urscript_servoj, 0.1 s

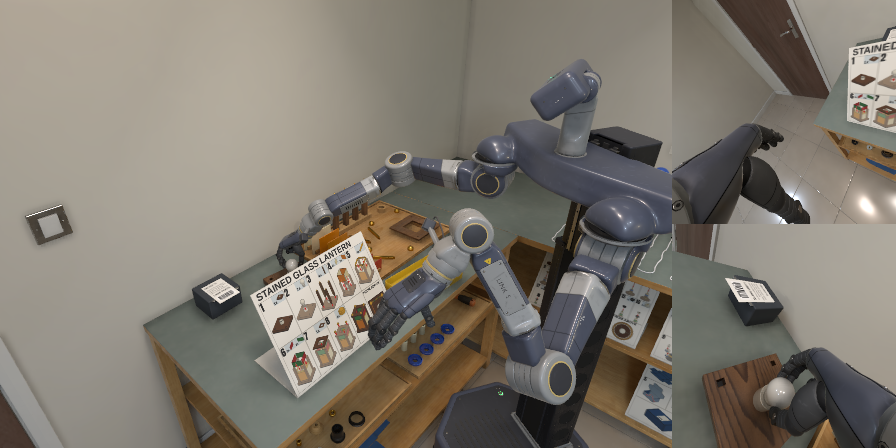R joints 48 82 -108 48 68 -41 46, 657 -467 92, 0 0 -100, 87 -50 0, 37, tips 15 21 124, 24 73 125, 6 72 125, -10 40 60, -21 40 55. L joints 28 69 -31 98 36 -116 25, 535 210 362, 0 0 -100, -100 0 0, 96, tips 15 12 123, 21 -106 124, 4 -106 125, -13 -107 122, -28 -104 102. Torso joints 578. Base. Camera 800 796 963, -21 -84 -49, -96 26 -4
servoj([0.8389, 1.4228, -1.8823, 0.8364, 1.1915, -0.7202, 0.8036]) # right
rq_move(157) # right
set_thumb([0.015, 0.021, 0.124]) # right
set_index([0.024, 0.073, 0.125]) # right
set_middle([0.006, 0.072, 0.125]) # right
set_ring([-0.010, 0.040, 0.060]) # right
set_little([-0.021, 0.040, 0.055]) # right
servoj([0.4827, 1.2022, -0.5496, 1.7118, 0.6239, -2.0177, 0.4322]) # left
rq_move(0) # left
set_thumb([0.015, 0.012, 0.123]) # left
set_index([0.021, -0.106, 0.124]) # left
set_middle([0.004, -0.106, 0.125]) # left
set_ring([-0.013, -0.107, 0.122]) # left
set_little([-0.028, -0.104, 0.102]) # left
set_torso([0.578])
set_base([0.000, 0.000, 0.0000])

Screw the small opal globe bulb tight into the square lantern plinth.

servoj([0.7752, 1.4314, -1.9007, 0.8160, 1.0846, -0.8519, 1.1196]) # right
rq_move(196) # right
set_thumb([0.016, 0.032, 0.122]) # right
set_index([0.023, 0.067, 0.124]) # right
set_middle([0.006, 0.068, 0.124]) # right
set_ring([-0.010, 0.040, 0.058]) # right
set_little([-0.021, 0.041, 0.053]) # right
servoj([0.4830, 1.2016, -0.5495, 1.7127, 0.6239, -2.0177, 0.4322]) # left
set_base([0.000, 0.000, -0.0004])
